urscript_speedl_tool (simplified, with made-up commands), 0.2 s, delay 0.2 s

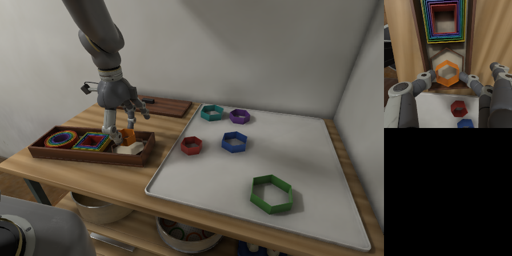R -219 370 574, 1 100 3, 24 -3 97, 52, tips 0 -40 176, 30 102 173, 0 35 178, -30 104 172. Base. Camera 458, -1 53 85, 100 2 0

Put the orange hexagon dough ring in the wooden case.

speedl(in_tool([0.000, 0.000, 0.041, 0.00, 0.00, 0.00]), a=5)
rq_move(193)
set_thumb([0.000, 0.000, 0.000])
set_index([0.000, 0.000, 0.000])
set_middle([0.000, 0.000, 0.000])
set_ring([0.000, 0.000, 0.000])
set_base([0.000, 0.000, 0.00])
